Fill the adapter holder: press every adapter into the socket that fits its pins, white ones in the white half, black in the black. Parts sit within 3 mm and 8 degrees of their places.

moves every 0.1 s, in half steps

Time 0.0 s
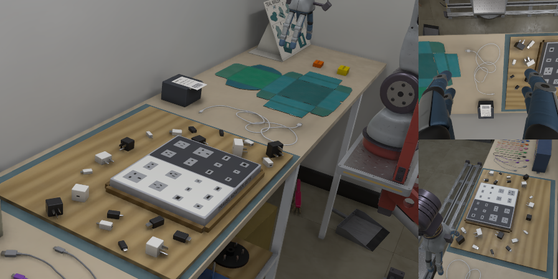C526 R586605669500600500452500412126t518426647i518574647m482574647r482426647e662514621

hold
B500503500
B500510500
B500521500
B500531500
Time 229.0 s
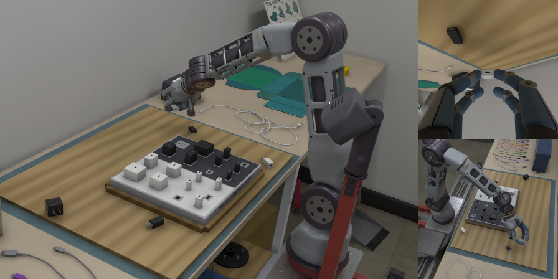C526 R495664652473570567407500463020t518482647i518517647m482517647r482483646e579575563

R516466438480542495500
R521464417474556494500t500505498i500495498
R524468406470564497500
R526478403469566499500
R529484402468568504500
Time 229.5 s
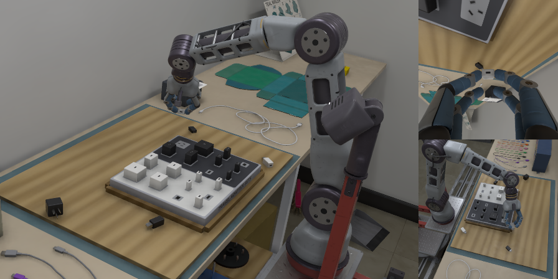C526 R502657628507585552401499515019t518483646i518518647m482517647r482483646e579574557

R531488402469568508500
R532492404470568512500i500494498
R533496401472568513500t501504499
R535498399475570516500
R534502397476570520500
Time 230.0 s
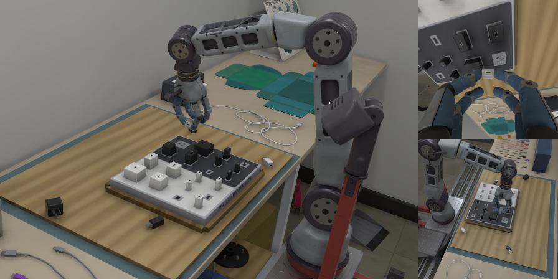C526 R511655600517597520429498570020t519483646i518518646m482517647r482483646e584572553

R534504397479570524500i500493498
R536506394484570527500
R535510392486568528500
R535514391489568530500
R532516389493570531500t499505499
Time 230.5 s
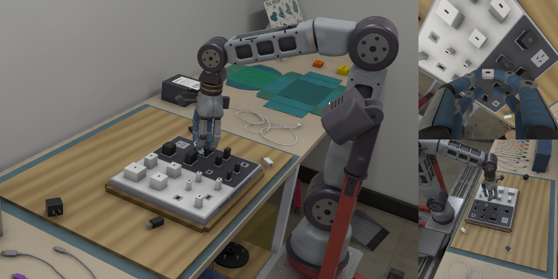C526 R520658570497600502484498599019t519482647i518518646m482517647r482483646e606570544

R531518390497568532500
R527520399501560529500
R523520410504554526500
R517524420505548521500
R515526428505542519500
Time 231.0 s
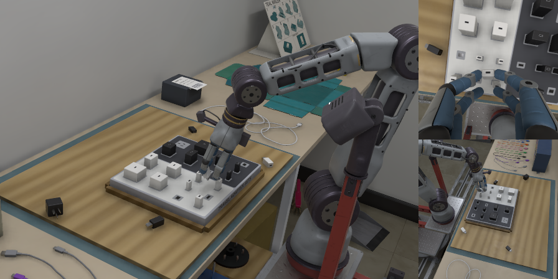C526 R525664545477597512535496594019t518483647i518518646m482517647r482483646e628573546

R511526446503534514500
R506522466502522510500i500492499
R502518481501512504500
R502510491
Rt501505498
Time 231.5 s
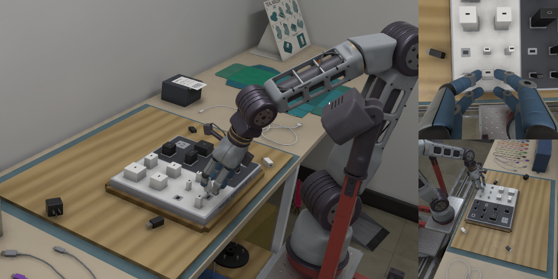C526 R527668538473595518548497587019t518483647i518518648m482517647r482483646e627573551

Ri500492497
hold
hold
hold
R500508500
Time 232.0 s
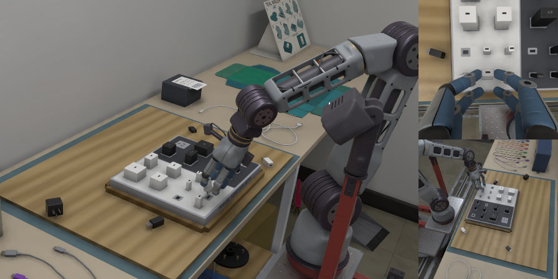C526 R527668538473595518548497588019t519482647i518517647m482517647r482483646e628573551

R500516500500500502500i500492496
R498518500t499506497
R498516500
R498512500i500493497
R500506500
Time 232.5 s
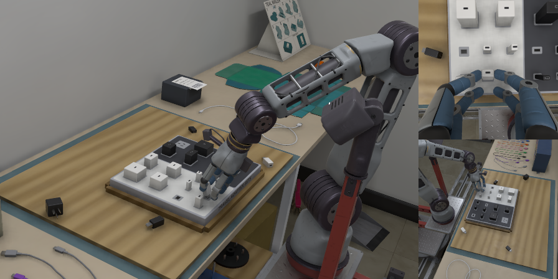C526 R526672538472594518548497588019t518483646i518517646m482517647r482483646e626572550

R503502497
R507502496t500503499i500494499m500496499r500504499
R509502496t500505498i500491497m500491496r500509497
R509500496m500490496r500509497
Rm500493498
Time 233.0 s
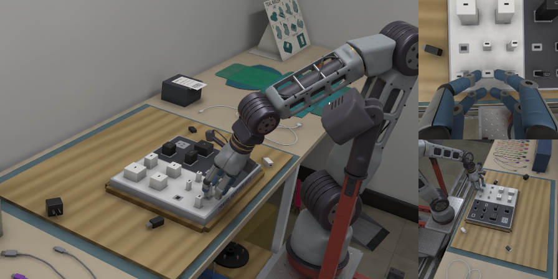C526 R528672537472594518548497588019t518483646i518517646m482509643r482491644e627573551

R502502500t500505499i500492498m500498500r500502500
Ri500493498m500501501r500499500
Rt500504499i500494498m500502501r500498501
Rt500503499i500495499m500503501r500497501
Rt500502499i500497499m500504501r500496501
Ri500498499m500504501r500496501
Rt500501500i500498500m500504501
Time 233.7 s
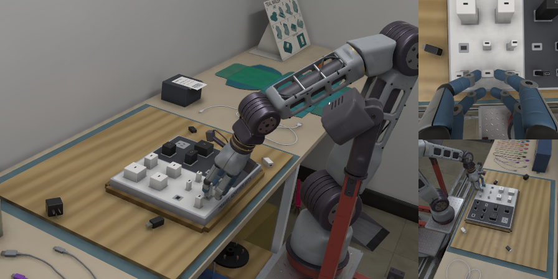C526 R528672537472594518548497588020t518482646i518518646m482511645r482488645e627573551

Rt500505499i500493498m500498499r500502499
Rt500513496i500481493m500485494r500515494
Rt500522490i500469485m500473486r500527486
R500502500t500526487i500464480m500471483r500529483
Rr500524485
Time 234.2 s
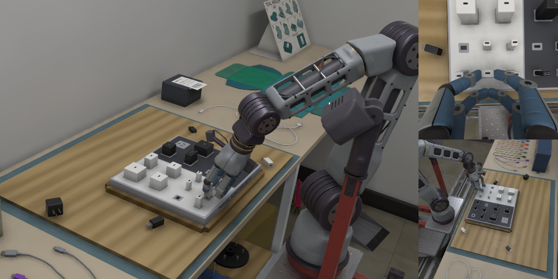C526 R528672537472594518548497588017t519483646i518516646m482505642r482495642e627573551

R500504500t500526486i500463479m500475484r500525484
R500506500t500526487
R500508500
R500508500
R502510500
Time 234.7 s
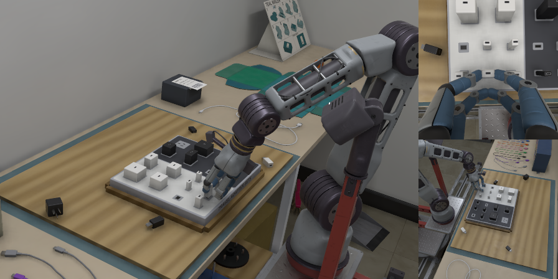C526 R528673537472594518548497588016t519484645i518516646m482505642r482495642e627573551

R502512500
R502512500
R502512500
hold
R500508500
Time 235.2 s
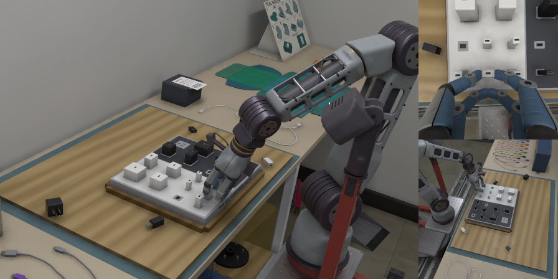C526 R528674537472594518548497588016t519484645i518516646m482505642r482495642e627573551

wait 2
R500506502t500513495i500480492m500487493r500514493
R500504502t500501500i500499500m500499500r500501500
Rt500499500i500501500m500501500r500499500
R500502500
R500488500499500496500t500500499m500500499r500500499
R499474502496500493500t500499501i500501501m500506504r500495504
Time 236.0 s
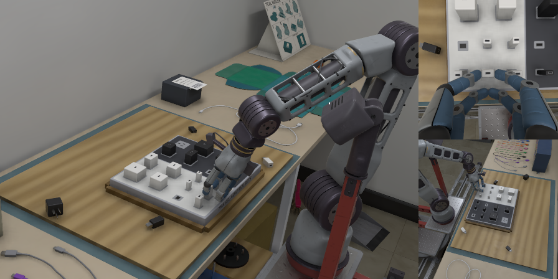C526 R529673537473595518548497588021t519481646i518519646m482507643r482493643e627573551

R497466503484500477500t500504499i500494498m500501501r500499501
R495468503474500461500t500514495i500479492m500486494r500514494
R492480502477500466500t500524489i500466483m500471483r500529483
R494492501487500481500t500497502i500504502m500505503r500495503
Rt500494505i500510506m500505504r500496504
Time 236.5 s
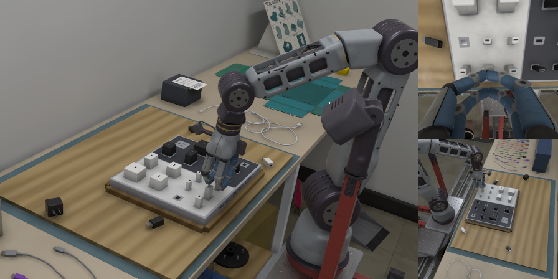C526 R528667537496600502548500588000t519492643i518504641m482505643r482494643e619571546

R500500500498500499500t500497503i500506505
Rt500502501
Rt500504499i500496499m500495498r500505498
Rt500509497i500488495m500486494r500514494
Rt500501500i500500501m500501500r500499500
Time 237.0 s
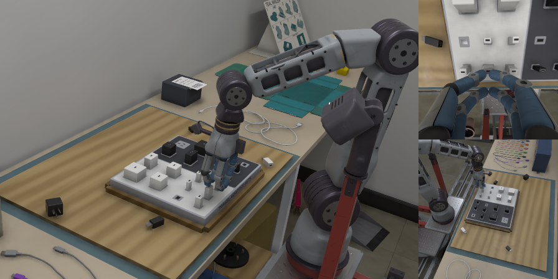C526 R528667537497600501548501588000t519491645i518508645m482506645r482494645e618571545

R500506500t500502499i500496499m500496498r500504498
R500514500t500498501i500504502m500503501r500497501
R500516500
R500516500502500500500i500503501
R500518500t500499501
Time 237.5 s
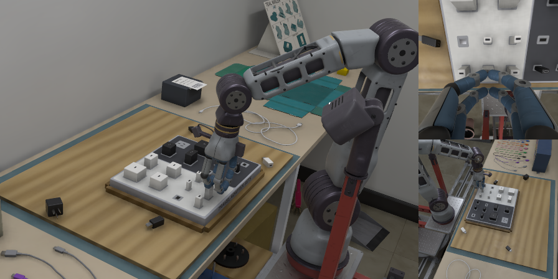C526 R528669537496600502548500588000t519492645i518507645m482509646r482491646e617571545

R500522502t500498502i500503502
R500522502t500499501i500499500m500497499r500503499
Rt500502500i500494499m500492497r500508497
R500522502499500496500t500504499i500492498m500490496r500510496
hold
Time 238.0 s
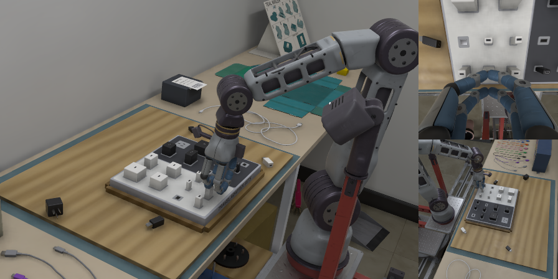C526 R528669537495600502547501588000t518493644i518506644m482506645r482494645e618571545

Ri500494498m500493497
Rt501503500i500495498r500507497
Rt501502500m500494497r500506497
R502514501i500496499
R503508503
R503502503i500495498r500507497
R500496502t500503499i500495498
R498490500500494498500t500498502i500504502m500503501r500497501
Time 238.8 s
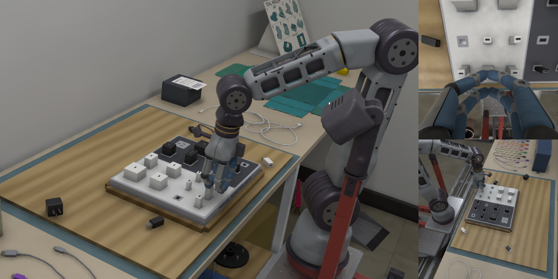C526 R528669537497600502547500588000t518493645i518505644m482506645r482494645e617571545

R496484499500482498500
R494484499499460496500m500503501r500497501
R490488500499438494500t500499501i500503501m500503501r500497501
R482492500501416494500t500499500
R475496498500400492500t500498499i500502500r500498500
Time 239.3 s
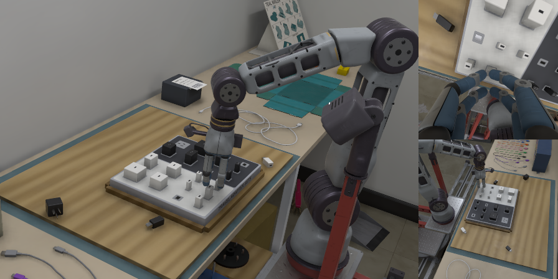C526 R526665537500600500504500600004t518490647i518510647m482510646r482490647e614570545

R470498497502392491500t500497500i500503500m500503500r500497500
R468500496504388491500t500499500i500502500m500501500r500499500
R464500495504386493500t500496500i500505500m500504500r500496500
R461502493507388494500t500498500i500502500m500502500r500498500
R462502489507388496500t500495500i500505500m500505500r500495500
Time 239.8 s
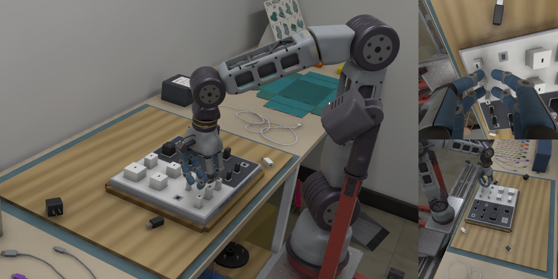C526 R517665536504600507417500555012t518486646i518514646m482513647r482487646e602570544

R461504485507388496500t500499500i500501500m500502500r500498500
R460504481508388500500t500496500i500505500m500505500r500495500
R460506479509388502500t500499500i500502500m500502500r500498500
R461506477509388504500t500495500i500505500m500505500r500495500
R463508474509388504500t500498500i500502500m500502500r500498500
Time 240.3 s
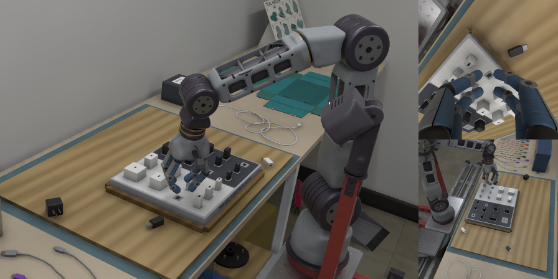C526 R506666531492599515410500456020t518482647i518518647m482518647r482482646e596570542

R467506473508388506500t500495500i500504500m500504500r500495500
R470508470506388507500t500496500i500504500m500504500r500496500
R474510471504392507500r500496500
R474512471502396508500
R477512475500402508500
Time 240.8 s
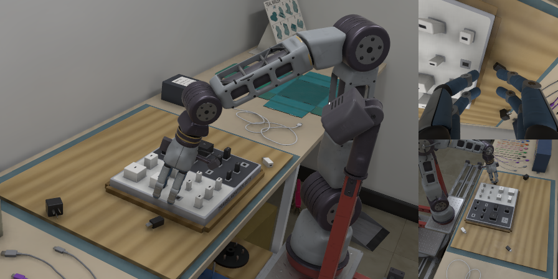C526 R497669523476597503490500400030t518477647i518523647m482523647r482477647e596570542

R482514476498408509500
R485516479498414507500
R487516481498424507500
R490518486497438505500
R494518491499458502500
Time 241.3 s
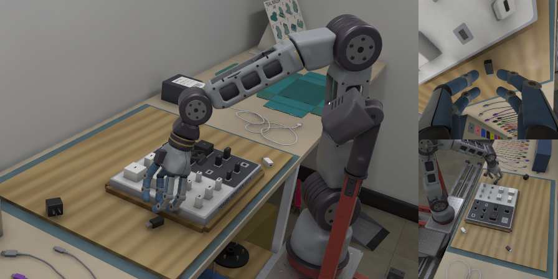C526 R493673517476595482560500420031t518477647i518523647m482523647r482476647e591571542

R497516495499476502500
R499508496500488502500
R500504498500496500500
R500502500
hold
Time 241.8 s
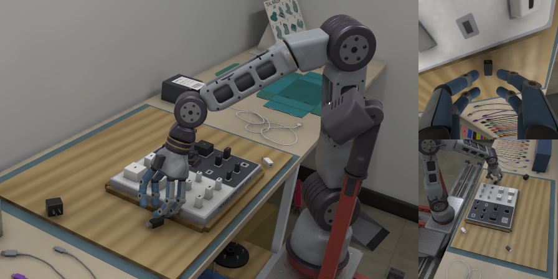C526 R493675516478595479568500427031t518477647i518523647m482523647r482476647e589571542

hold
hold
hold
R500514500t500503500i500497500m500497500r500503500
R502530500t500504499i500494499m500494499r500505499
R502540500500502500500t500501500i500499500m500499500r500501500
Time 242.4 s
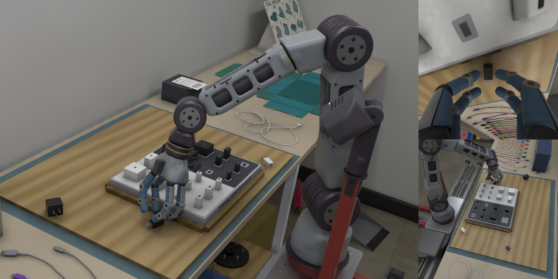C526 R493679516478595479568500427025t518479646i518520646m482520646r482479646e588571541

R500536500t500502499i500497499m500497499r500503499
R500524500t500500501i500501500m500501500r500500501
R500512500
R500504500
hold
Ri500501501
Rt500503500i500498500m500498500r500505499
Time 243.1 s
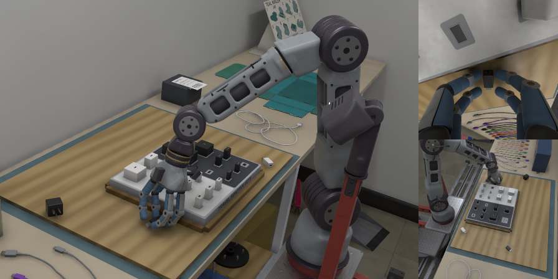C526 R493684516477595479568500426024t518480647i518520646m482520646r482479647e585572541

Rt500504500i500496500m500496500
hold
Ri500496500m500496500
Rt500510496i500488496m500488496r500513495
Rt500519492i500477490m500477490r500524489
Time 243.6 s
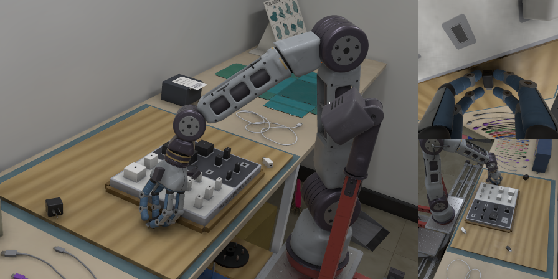C526 R493684516477595479568500426017t518483647i518515646m482514646r482486646e585572541

Rt500513495i500485494m500486494r500516494
Rt500508497i500490496m500499500r500504499
Rt500504499i500494498m500505502r500500501
Rt500503500i500495499m500506503r500499501
Rm500504501
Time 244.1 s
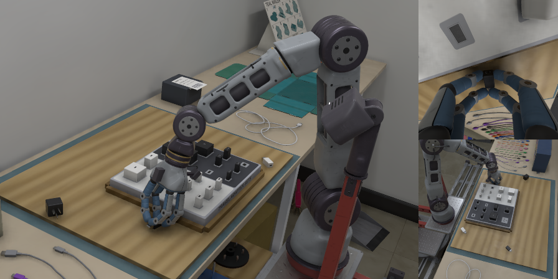C526 R493684516477595479568500426015t518485646i518516646m482508644r482492644e585572541

Rr500501500
Rt501502499i500496498r500499500
R500498500t501501499i500498499m500504501r500497501
R498488499m500505502
R491478496500510500500t500502499i500495499m500502501r499500500
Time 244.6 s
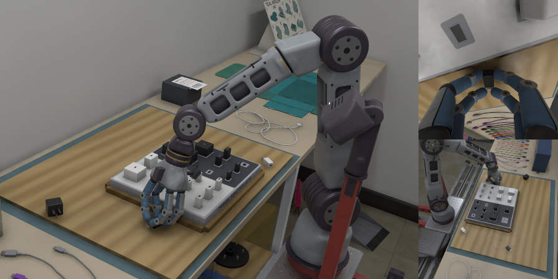C526 R493683516477595479568500426017t519484646i518516646m482513645r482490645e585572541

R477472489500526500500r500500501
R463478482500544500500r500501500
R449492476500560500500m500499500
R444506475500566500500
R449516476500560500500
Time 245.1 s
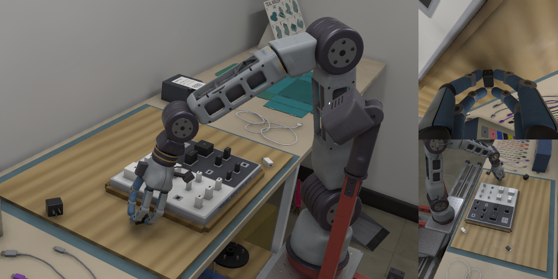C526 R482679511471595491531500405016t519484646i518516646m482513645r482490645e580573538

R461520483500548500500
R474520488499532502500
R488516493499518502500
R495512497500508500500
R498506500t500501500i500498499
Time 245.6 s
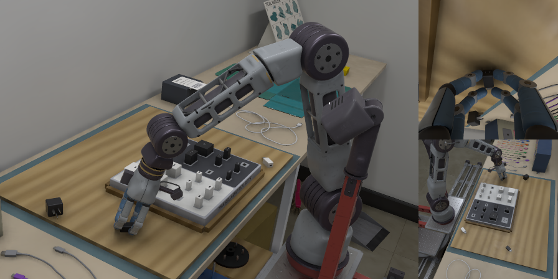C526 R476684509469595499505500400016t519484646i518516646m482513645r482490645e572575534

Rt500501500i500501500
Rt500499500m500501500r500499500
Ri500501500r500498500
Rt500498500i500501500m500502500
Rt500497500i500502500m500502500r500497501
Rt500494500i500505500m500505500r500494501
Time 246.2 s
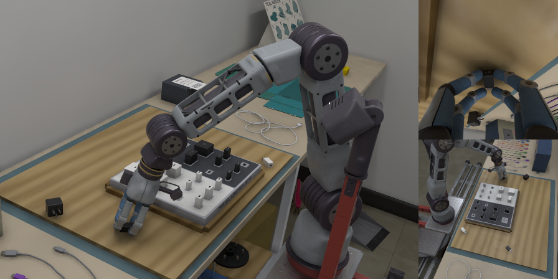C526 R476684509469595499505500400018t519483646i518517646m482514645r482489645e572575534

Rt500493500i500506500
Rr500497500
Rt500495501i500505501r500499500
R502500500499500506500
R504500501500500516500m500504501r500494501
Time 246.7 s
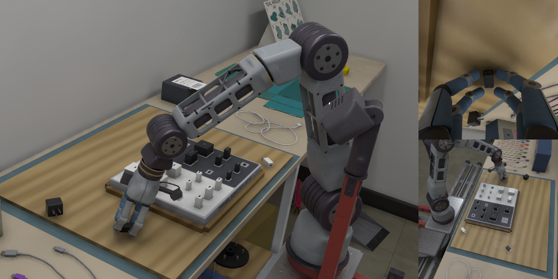C526 R476684509468595499505500400028t519478646i518521646m482518645r482485645e573575534

R504500501499500523500t500499501i500500501m500501501r500497501
R504500501499500523500t500504499i500494499m500495499r500502499
R502500501498500519500t500508498i500489497m500489497r500510497
R502500501498500517500i500489497r500509497
R502498500500500518500t500498502i500504502m500506502r500494502
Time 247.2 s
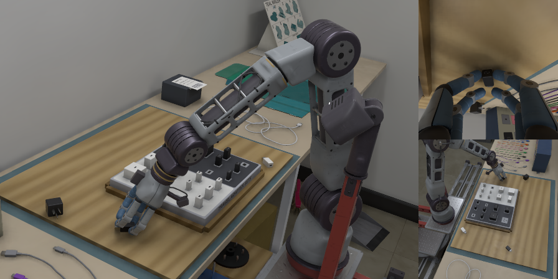C526 R476683509451587498504500400017t519482645i518515644m482511644r482489644e579573535

R504498499500500518500m500510503r500490503
R504498499498500517500t500495502i500508503
R504500501498500517500i500505501
R504500501500500516500
R504500501500500516500i500503500
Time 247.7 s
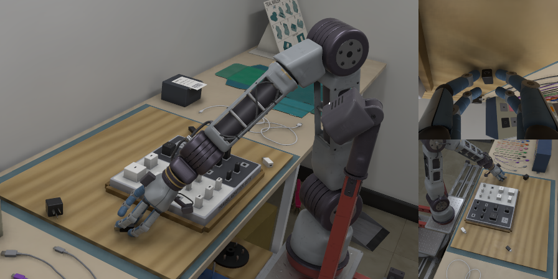C526 R477682509437578498504501400027t519478647i518521647m482521646r482479647e583572536

R504500501499500515500
R502500501499500515500
R502500500499500515500
R502500500500500516500
R502500500499500515500
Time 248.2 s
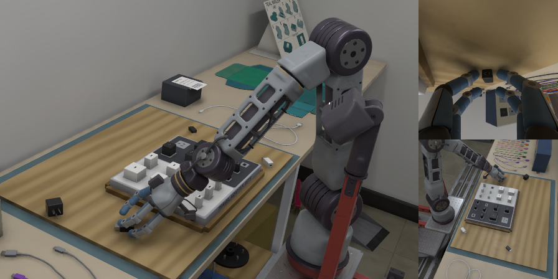C526 R477682509427568497504501400030t519477647i518523647m482521646r482479647e585572536

R502500500499500511500t500501499
R500498498498500507500
Ri500499500
R500500500t500501500
Ri500498500
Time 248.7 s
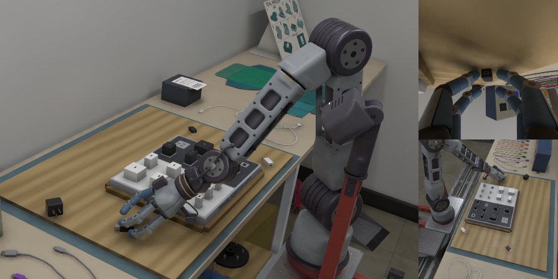C526 R477681509423564496505500400028t519479646i518522647m482521646r482479647e585572536

Ri500499500
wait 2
R498502500500490502500
R499502502500478502500r500501500
R501504504500480500500t500504500i500496500m500496500r500504500
Rt500505500i500495500m500495500r500505500
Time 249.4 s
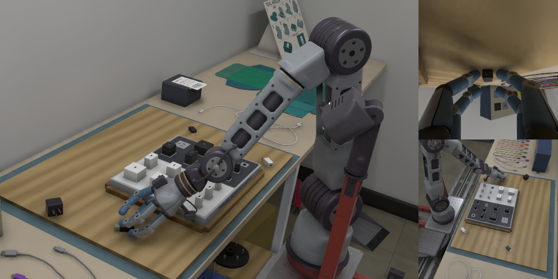C526 R477682509423563488515500401027t519479647i518522647m482521646r482480647e585572537

Rt500505500r500505500
Rt500503500i500494500m500496500
R500504502t500506498i500489496m500491497r500509497
Rt500514494i500476490m500479491r500521491
Rt500517492i500471487m500476488r500525488
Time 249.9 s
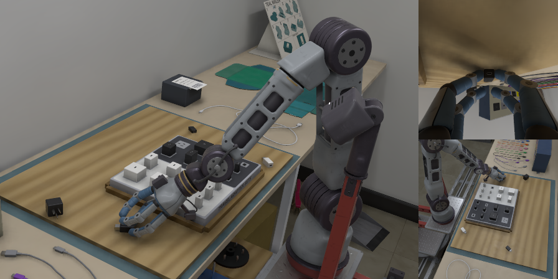C526 R477682509424563487516500401015t518486646i518517646m482509644r482491644e585572537

Rt500509496i500485494m500491496r500509496
Rt500503500i500495499m500503502r500497502
Rt500502500i500496499m500504502r500496502
Ri500496500m500504502r500496502
R500494500t500502499i500497499m500504501r500497501
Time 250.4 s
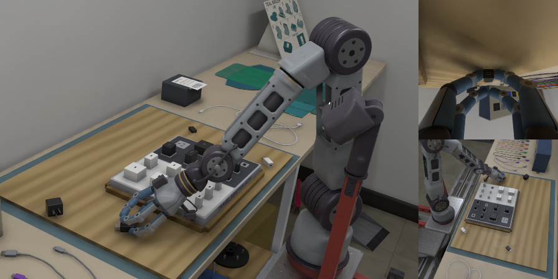C526 R477682509424563487516500401015t518486646i518517646m482509644r482492644e585572537

R500482502t500501499i500498500r500497501
R501470504502504500500t500499500i500499500m500505502r500495502
R503466505501508498500
R505464505499510496500t500503499i500497499m500500501r500499500
R506462507499510496500t500505499i500496499m500497499r500503499
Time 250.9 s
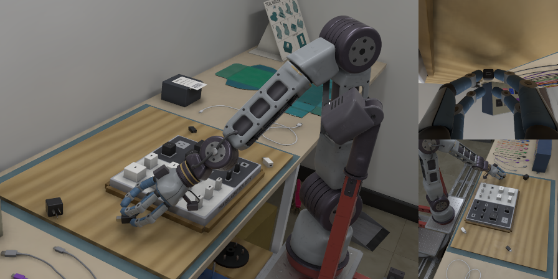C526 R478675511424565492511500401017t518484646i518517647m482514646r482487646e592571539

R504462509501512498500
R509468512501518496500t500503499
R512474516499522494500t500502499m500501500r500500499
R514476517498524492500t500501499i500497499r500499500
R514476517500524492500m500502501r500498501
